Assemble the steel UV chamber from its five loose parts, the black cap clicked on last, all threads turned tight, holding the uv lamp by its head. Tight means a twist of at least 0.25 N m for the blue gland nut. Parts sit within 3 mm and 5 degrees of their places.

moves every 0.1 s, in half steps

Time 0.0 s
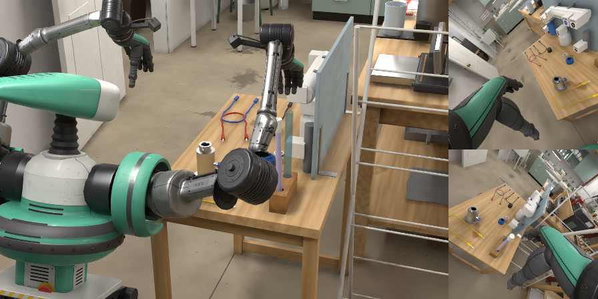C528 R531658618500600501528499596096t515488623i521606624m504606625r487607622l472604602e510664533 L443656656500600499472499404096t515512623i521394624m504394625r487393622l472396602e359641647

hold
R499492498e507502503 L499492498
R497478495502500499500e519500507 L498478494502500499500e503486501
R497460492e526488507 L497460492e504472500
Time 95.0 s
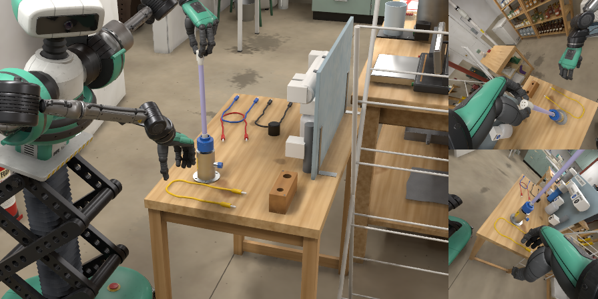C528 R464712629500600500544500590060t515510624i521584625m504584625r488585622l473584611e390635563 L482652687500600501433499575014t515467623i523438625m506438625r490457556l478458551e446640779

L500508500
hold
hold
hold
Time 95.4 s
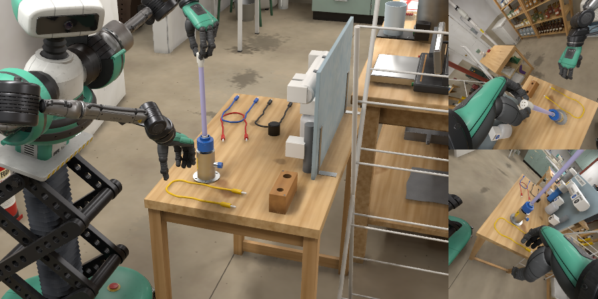C528 R464712629500600500544500590060t515510624i521584625m504584625r488585622l473584611e390635563 L482653687500600501433499575014t515467623i523438625m506438625r490457556l478458551e446640779

L500514500
L500532500
L502550499
L504564500
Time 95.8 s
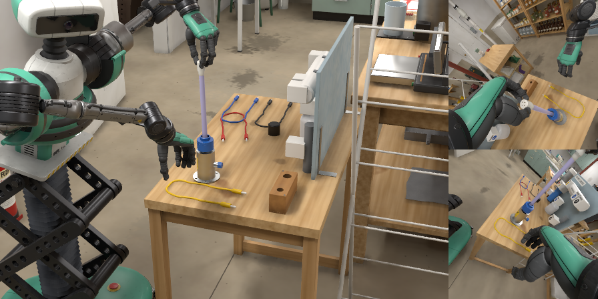C528 R464712629500600500544500590060t515510624i521584625m504584625r488585622l473584611e390635563 L482661687500600501433499575014t515467623i523438625m506438625r490457556l478458551e446643780

L504574500
L503578501e492528517
L502580499t500480493i499512496m499512494e491522515
L502580499
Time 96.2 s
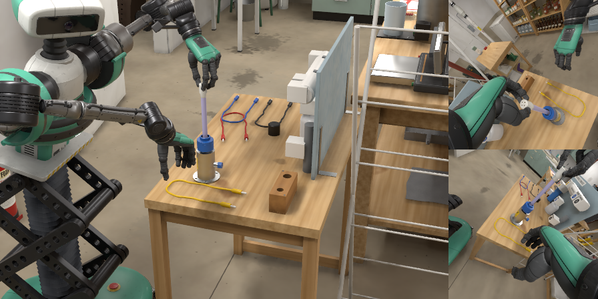C528 R464712629500600500544500590060t515510624i521584625m504584625r488585622l473584611e390636563 L483678687500600501433499575014t515467624i524439625m506438625r490457556l478458551e444649784

L502582499
L503584501
L503580501t502480493
L502578499
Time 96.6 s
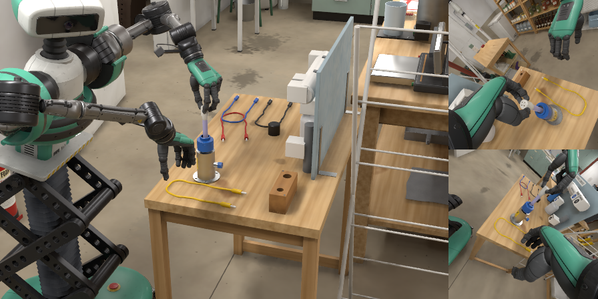C528 R464712629500600500544500590060t515510624i521584625m504584625r488585622l473584611e390636563 L483696687499600501433499574014t514467624i524439625m505438624r490457556l478458551e444655786

L500572500
L500562500
L500548500
L500532500
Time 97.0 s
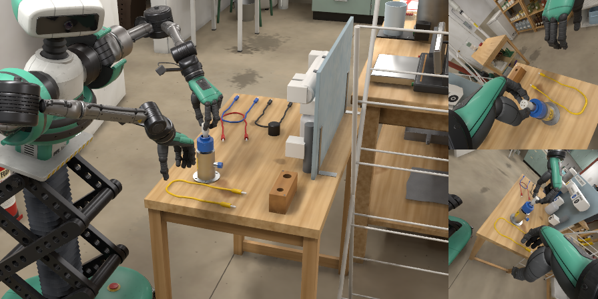C528 R464712629500600500544500590060t515510624i521584625m504584625r488585622l473584611e390636563 L483709687499600501433499575014t514467624i524439625m505438624r490457556l478458551e444659786

L500516500
hold
hold
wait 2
L499500498
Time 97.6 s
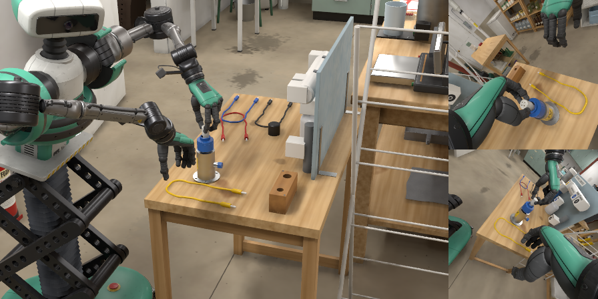C528 R464712629500600500544500590060t515510624i521584625m504584625r488585622l473584611e390636563 L483710687500600501433499574014t514467624i524439625m505438624r490457556l478458551e444659786

L497502499
L497504499
L497506499
L499510498
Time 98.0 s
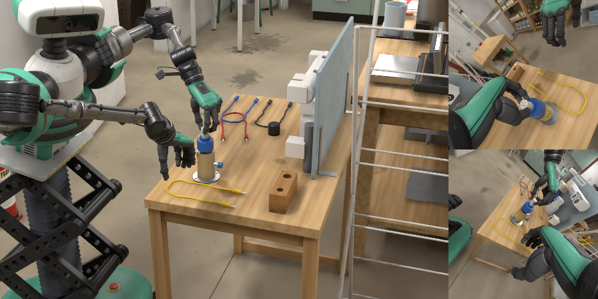C528 R464712629500600500544500590060t515510624i521584625m504584625r488585622l473584611e390636563 L483711686500600501433499574014t514467624i524439625m505438624r490457556l478458551e444659786

L500510500
L500510500t503479493
L500510500
hold
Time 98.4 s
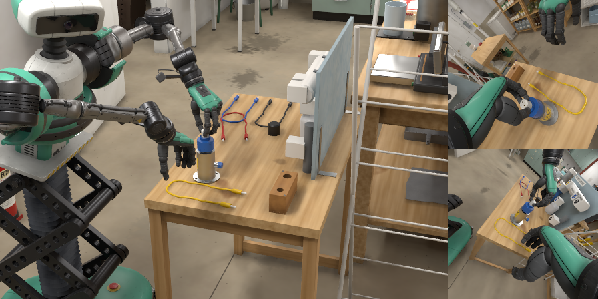C528 R464712629500600500544500590060t515510624i521584625m504584625r488585622l473584611e390635563 L483713686500600501433499575013t515467624i524439625m505438624r490457556l478458551e444660786

L500498500
hold
L501500502
hold
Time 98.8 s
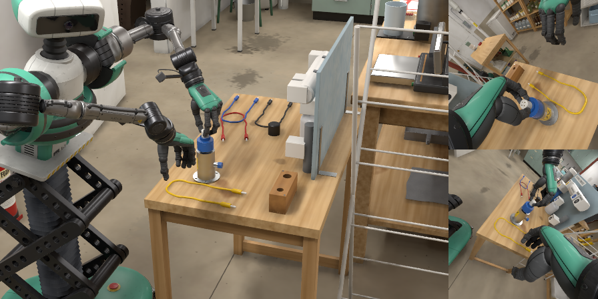C528 R464712629500600500544500590060t515510624i521584625m504584625r488585622l473584611e390636563 L483713686500600501433499574013t515467624i524439625m505438624r490457556l478458551e444660786

Li497512495
hold
Lt502486495i498508497m500508496
L500500500500504500500t500497499i500502499m500502499
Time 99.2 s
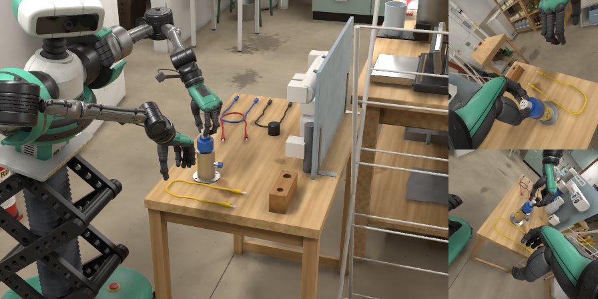C528 R464712629500600500544500590060t515510624i521584625m504584625r488585622l473584611e390636563 L483713686500600501434499575014t515468624i524439625m505438624r490457556l478458551e444660786

Lt500501500i501499500m500499500
L500498500t500501500i500499500m500498500
L498490501t500502500i500498500m500498500
L498466501t500502500i500498500m500498500
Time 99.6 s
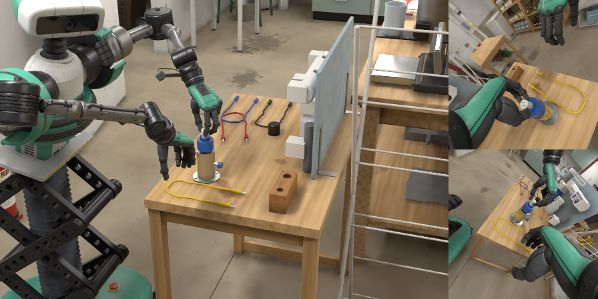C528 R464712629500600500544500590060t515510624i521584625m504584625r488585622l473584611e390636563 L483711687499600501435499576019t515470624i524437625m505435625r490457556l478458551e444660786

L507452512500496500500t500507500i500492500m500493500r500501502l500501501
L531464542500486500500t500512500i500487500m501488500r500503503l501502505
L554488570498478501500t500516500i499483500m501483500r500502506l500501504
L564514583498472501500t500518500i499483500m501482500r500501504l501502504
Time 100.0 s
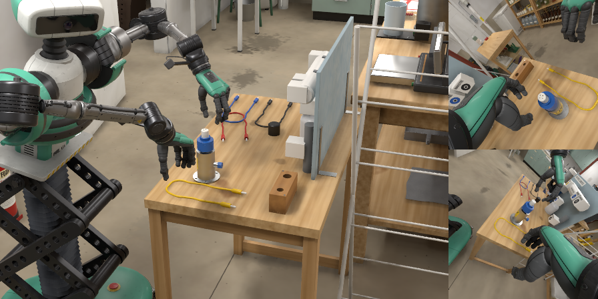C528 R464712629500600500544500590060t515510624i521584625m504584625r488585622l473584611e390636563 L491706697499600500426499567047t515483624i524422625m506421625r490459560l478460555e439661790

L566528586500472500500m500489500r500500503l500501504
L566532586502472499500r500499504l501501504
L565532584502472499500i500498500l500499503
L565532584500472500500r500500502l501500502
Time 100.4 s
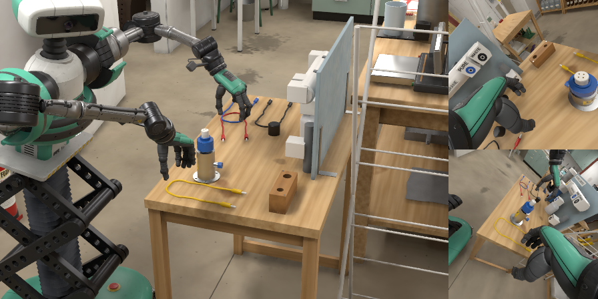C528 R464712629500600500544500590060t515510624i521584625m504584625r488585622l473584611e390636563 L505713715499600500414499550065t515493624i524413625m506413625r490459564l479461559e432665794

L565532584500472500500r500500502l500500501
L566532586502472499500r500501501
L565532584501474497500r500501501
L565530584501474497500
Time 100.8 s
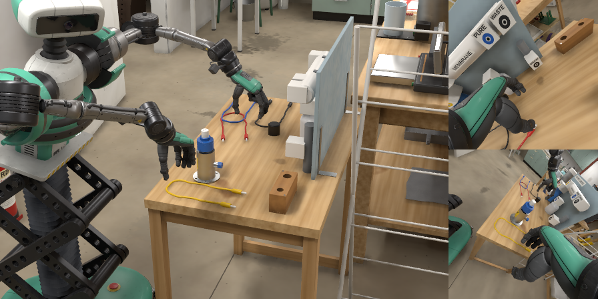C528 R464712629500600500544500590060t515510624i521584625m504584625r488585622l473584611e390636563 L519720734499600500405499532065t515494624i524413625m506413625r490460566l478461560e430666795

L565530584500472500500
L567532583500472500500
L567534583502472499500
L563538581501472497500
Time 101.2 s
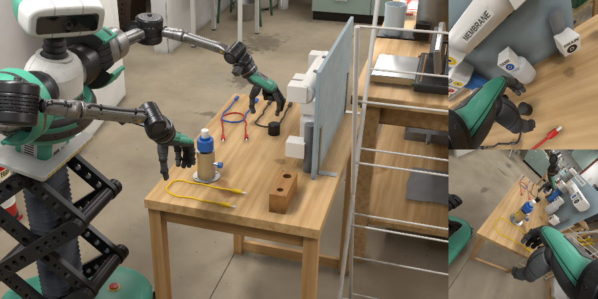C528 R464712629500600500544500590060t515510624i521584625m504584625r488585622l473584611e390635563 L533728753499600500401499512065t515494624i524413625m506413625r490460566l478461560e434666793

L555542572499474498500e531494485
L537544548500480500500e526492486
L521536522502488499500
L506524506502494499500
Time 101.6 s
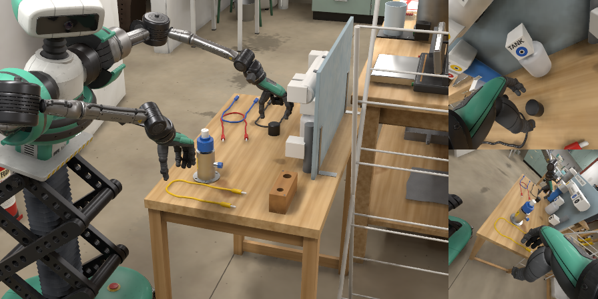C528 R464712629500600500544500590060t515510624i521584625m504584625r488585622l473584611e390636563 L540736762499600500400499499065t515494624i524413625m506413625r490460566l478461560e439666790

hold
hold
hold
hold
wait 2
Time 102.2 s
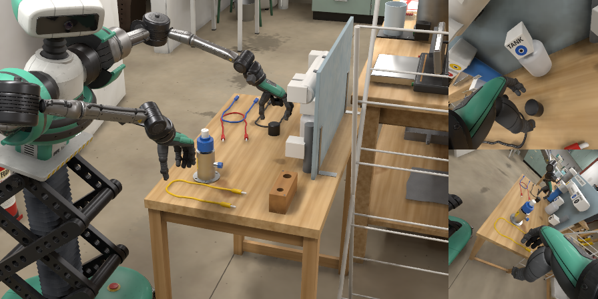C528 R464712629500600500544500590060t515510624i521584625m504584625r488585622l473584611e390636563 L540737761499600500400499498065t515494624i524413625m506413625r490460566l478461560e439666790

L501500497
hold
hold
L499514498t500498500i500502500m501501500
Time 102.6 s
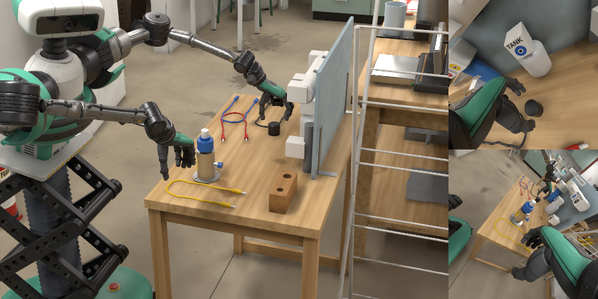C528 R464712629500600500544500590060t515510624i521584625m504584625r488585622l473584611e390636563 L540737761499600500400499498065t515494624i524413625m506413625r490460566l478461560e440666790

L496528498t500495500
L497538499t501484500i500507500m500507500r500500499l501500499
L499538498t500497500i500502500m500501500r500500501l501500500
L499528498t501488499i500508500m500507500r500500499l500500499
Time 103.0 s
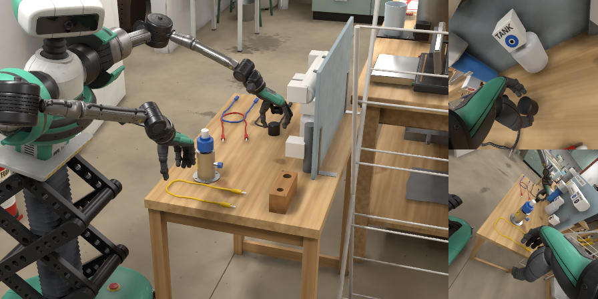C528 R464712629500600500544500590060t515510624i521584625m504584625r488585622l473584611e390636563 L540745761499600500400499499052t515484624i524418625m506417625r490460566l479461559e441667789

L498518501t500506500i500499500m500499500r500500501l500500501
Li500498500
L500502500
hold
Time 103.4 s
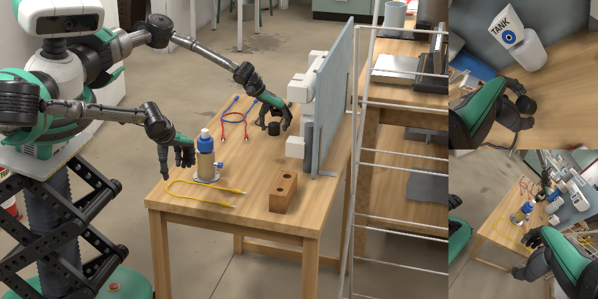C528 R464712629500600500544500590060t515510624i521584625m504584625r488585622l473584611e390635563 L540746761499600500400499498057t515489624i524417625m506417625r490460566l479461560e442667788

hold
Lt500496500i500503500m500502500
Lt500491500i500509500m500508500
Lt500488500i500512500m500511500
Lt500489500i500512500m500511500
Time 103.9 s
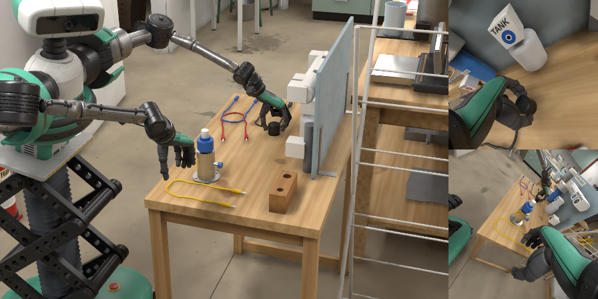C528 R464712629500600500544500590060t515510624i521584625m504584625r488585622l473584611e390636563 L540747761499600500400499498039t515480624i524426625m506425625r490460566l479461560e442667788

Lt500490500i500510500m500511500
Lt501491498i499504499m500503499r500500499l500500499
Lt502475492i498510497m500509496r500500497l500500497
Lt504460484i498516494m499515493l501500497
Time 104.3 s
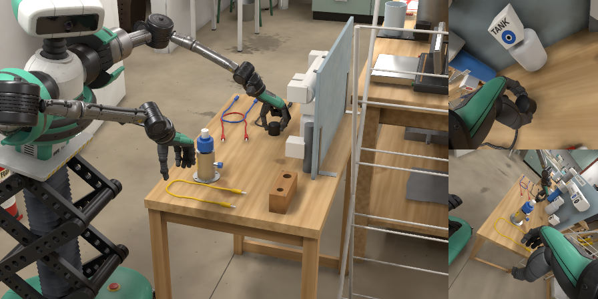C528 R464712629500600500544500590060t515510624i521584625m504584625r488585622l473584611e390636563 L540747761499600500400499498035t515477624i523428625m506427625r490460564l479461558e442667788

L500496500i498519494m499517493r500500497
L498476497500504500500t504462484i498523493m499521492r500500497l501499497
L492454491500508500500
L475442471500514500500r500500497
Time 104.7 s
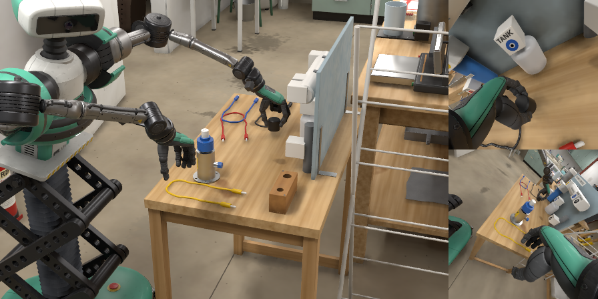C528 R464712629500600500544500590060t515510624i521584625m504584625r488585622l473584611e390636563 L539740759499600500400499502033t515476624i525429625m505427625r490460561l479460555e440667789

L459440446500520500500r500500497l500500498
L447446431500524500500
L443454427500524500500m500520493r500499497l500500498
L443458425500524500500
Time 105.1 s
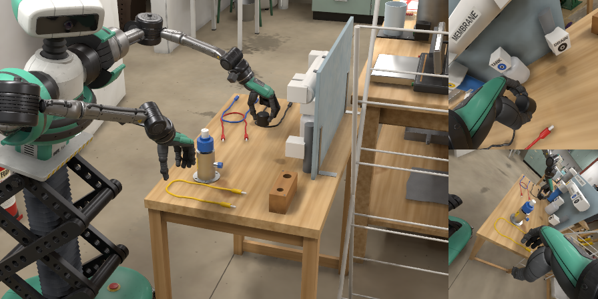C528 R464712629500600500544500590060t515510624i521584625m504584625r488585622l473584611e390636563 L527729745500600500402500519033t515476624i525429625m505428625r491460558l479460553e433667793

L442458423500524500500
L442458423501526502500t505461484r499499499l500499499
L442458423499526503500
L440458424498524501500
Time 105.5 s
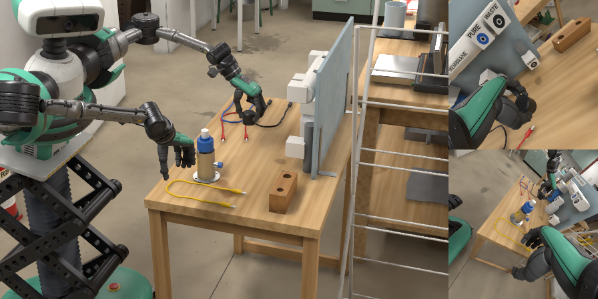C528 R464712629500600500544500590060t515510624i521584625m504584625r488585622l473584611e390636563 L515720728500600501407499537033t515476624i525429625m506428625r490459557l478459552e431667794

L440458424498524501500r500499499l500499499
L443458425500526500500
L443458425500526500500
L442460423499524503500
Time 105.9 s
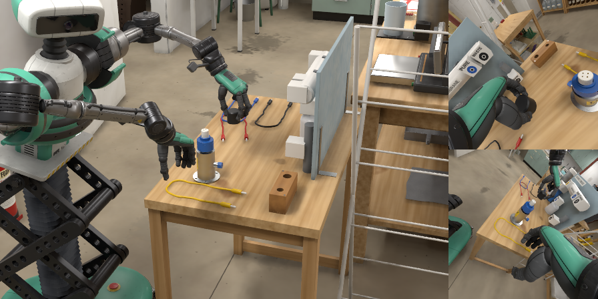C528 R464712629500600500544500590060t515510624i521584625m504584625r488585622l473584611e390636563 L503711712500600501416500554033t515476624i525429625m506428625r490458556l478458551e432665794

L442460423499524503500
Re500502500 L443458425500524500500e527476483
L441458426500524500500
L441464426500524500500
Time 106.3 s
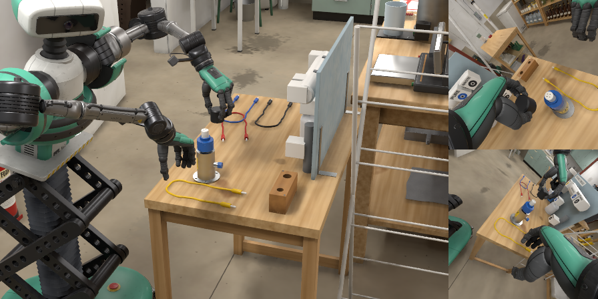C528 R464712629500600500544500590060t515510624i521584625m504584625r488585622l473584611e390636563 L490703695500600501427499568033t515476624i525429625m506428625r490458556l478458551e438661790

L445478428499524503500
L465502451498516501500
L482524476498510501500
L493522493
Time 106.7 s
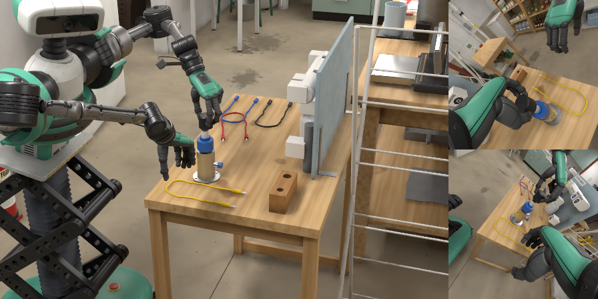C528 R464712629500600500544500590060t515510624i521584625m504584625r488585622l473584611e390636563 L484704686499600501435499576033t515476624i525429625m506428625r490458556l478458551e444658786

hold
hold
hold
hold
L498504501
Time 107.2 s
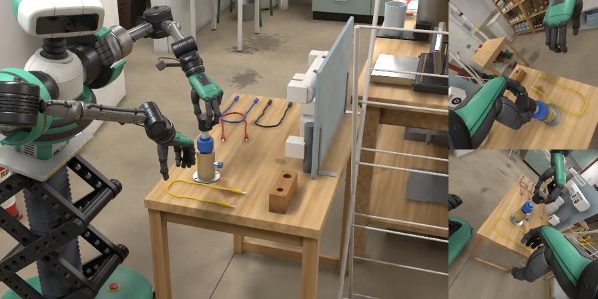C528 R464712629500600500544500590060t515510624i521584625m504584625r488585622l473584611e390636563 L484704686499600500435499576033t515476624i525429625m506428625r490458556l478458551e444659786

L497506502
L497508502
L498510501
L498510501
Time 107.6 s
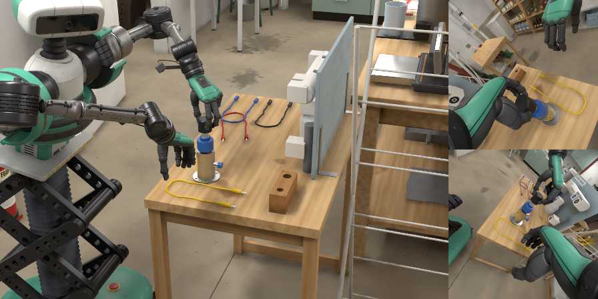C528 R464712629500600500544500590060t515510624i521584625m504584625r488585622l473584611e390636563 L483706687499600500435499576033t515476624i525429625m506428625r490458556l478458551e444659786

L500510500
L500510500
L499508498
L497508499
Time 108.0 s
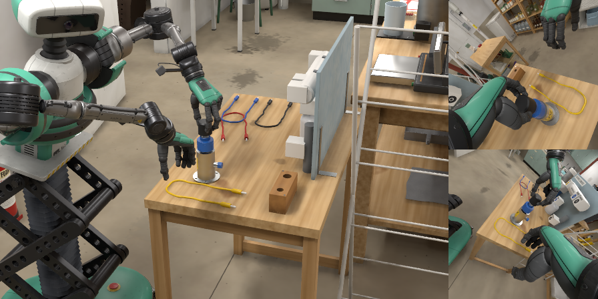C528 R464712629500600500544500590060t515510624i521584625m504584625r488585622l473584611e390636563 L483709686499600500435499576033t515476624i525429625m506428625r490458556l478458551e444660786

L500510500
L500510500
L500510500
L500510500
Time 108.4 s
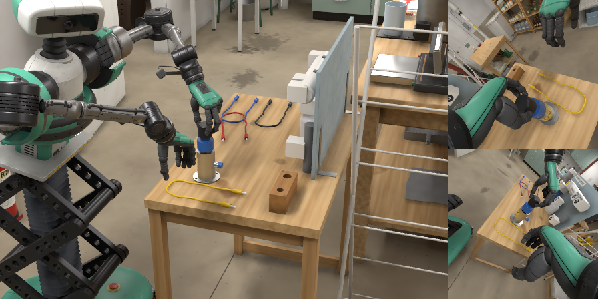C528 R464712629500600500544500590060t515510624i521584625m504584625r488585622l473584611e390636563 L483711686499600500435499576033t515476624i525429625m506428625r490458556l478458551e444660786

L500510500
L500510500
L498510501
L498510501
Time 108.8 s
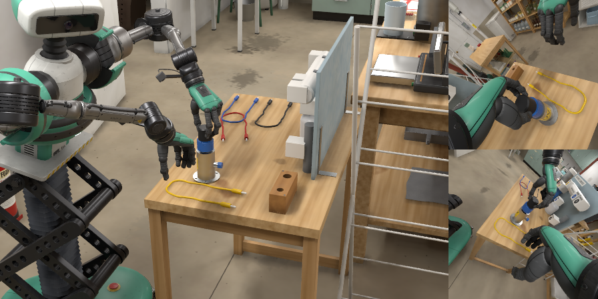C528 R464712629500600500544500590060t515510624i521584625m504584625r488585622l473584611e390636563 L483713686499600500435500576033t515476624i525429625m506428625r490458556l478458551e444661786

L500510500
L500512500
L501516502
L501520502
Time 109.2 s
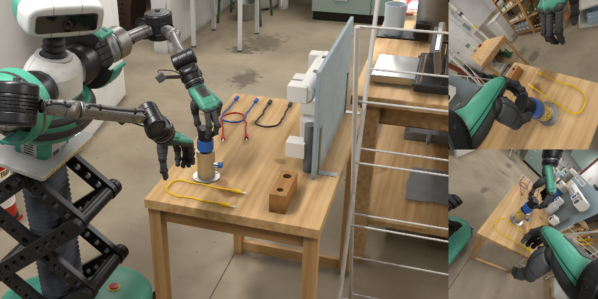C528 R464712629500600500544500590060t515510624i521584625m504584625r488585622l473584611e390636563 L483713686500600500435500576033t515476624i525429625m506428625r490458556l478458551e444661787

L502500499500500500500
L500500500501500502500i497521494r500499500
hold
L501502502
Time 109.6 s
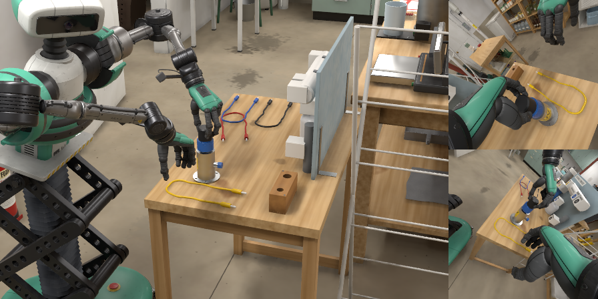C528 R464712629500600500544500590060t515510624i521584625m504584625r488585622l473584611e390636563 L483713686500600500435500576033t515476624i525429625m506428625r490457556l478458551e444661786

hold
hold
Lt504462485i496520494m500519493
Lt502481495i498510498m500509497
L500500500t500501500i501500500m500501500
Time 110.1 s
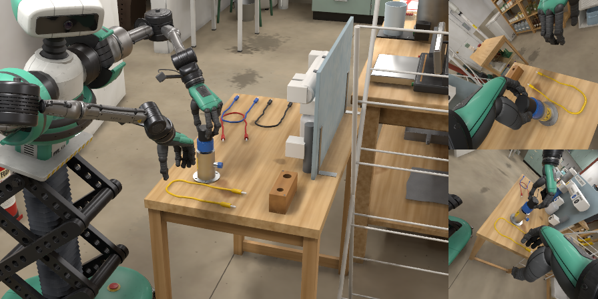C528 R464712629500600500544500590060t515510624i521584625m504584625r488585622l473584611e390636563 L483713686500600500435500576034t515477624i524429625m506427625r490457556l478458551e444661786

Li501499500m500499500
L499496503t500501500i500498500m500498500
L499484503t500501500i500498500m500498500
L500472500t500502500i500497500m500497500
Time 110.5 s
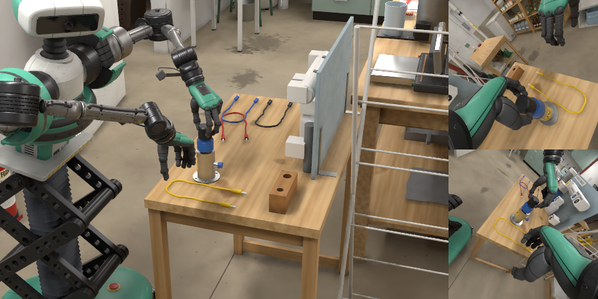C528 R464712629500600500544500590060t515510624i521584625m504584625r488585622l473584611e390636563 L483711687499600500435499576039t515480624i525426625m506425625r490457556l478458551e443661787

L499466498t500507500i500495500m500495500r500500503l500501501
L497470499t500505500i499496500r500501504l501502505
L500482500t500503500i499499500m500499500r500504505l500501504
Lm500502500r500502505l500501503
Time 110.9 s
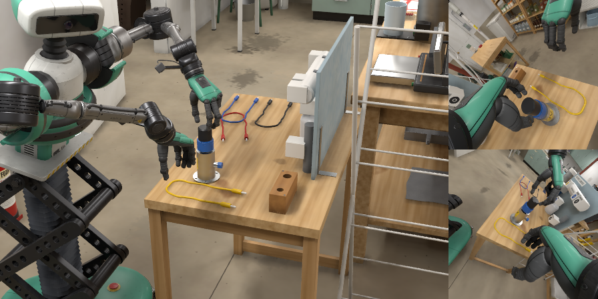C528 R464712629500600500544500590060t515510624i521584625m504584625r488585622l473584611e390636563 L483706686500600500435500576048t515485624i524422625m506421625r490460561l478460555e443660787

Lt500499500r500500504l501502503
Lr500499503l501502503
Lr500500502
Lr500500502
Lt500495500i499506500m501505500r500501502l500499502
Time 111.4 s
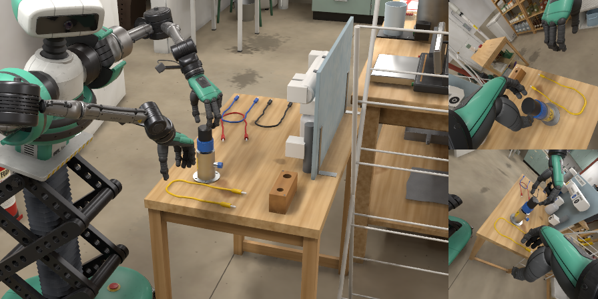C528 R464712629500600500544500590060t515510624i521584625m504584625r488585622l473584611e390636563 L483706686500600500435500576046t515484624i524423625m506423625r490459565l479462558e444660786

Lt500489500i499511500m501511500
Lt500488500i500512500m500512500
Lt500489500i500505500m500510500
Lt500497500i500505500m500505500
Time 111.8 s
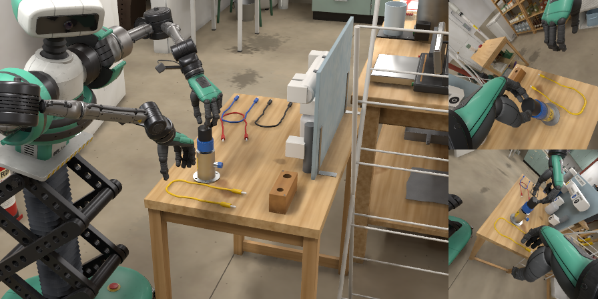C528 R464712629500600500544500590060t515510624i521584625m504584625r488585622l473584611e390636563 L483706686499600500435500576023t515472624i524434625m506435625r490460566l479461560e444660786

Lt500497500
Lt500498499m500502499r500500499
Lt501488497i499506498m499506498r500500498l500500498
L500502500t500499500i500501500m500501500r499500500l501500500
